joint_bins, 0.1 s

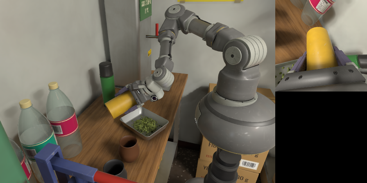R joints 41 74 60 141 19 -71 52, 484 106 160, 78 14 -61, 62 -34 71, 80. Torso joints 271. Camera 147 786 639, 32 -81 -49, -94 -34 -4

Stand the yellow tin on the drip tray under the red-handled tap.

124 122 127 125 140 134 119 195 128
